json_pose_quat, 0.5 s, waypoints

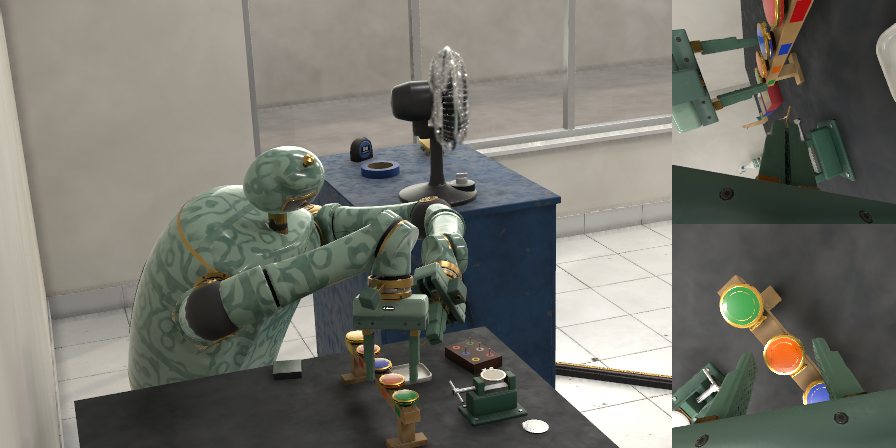R 605 -405 95, 4 -21 -98, -99 -17 0, 56. L 635 -267 101, 16 -93 -33, 34 37 -87, 2. Camera 1092 -1822 832, -35 88 -31, 93 35 -6
{"right": {"position": [0.605, -0.405, 0.095], "rotation": [0.067, 0.760, -0.642, 0.081], "gripper": 0.056}, "left": {"position": [0.635, -0.267, 0.101], "rotation": [0.164, 0.097, 0.810, -0.554], "gripper": 0.002}}

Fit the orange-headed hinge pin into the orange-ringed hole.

{"right": {"position": [0.605, -0.400, 0.107], "rotation": [0.077, 0.758, -0.641, 0.094]}, "left": {"position": [0.634, -0.197, 0.095], "rotation": [0.324, 0.280, 0.808, -0.405], "gripper": 0.000}}
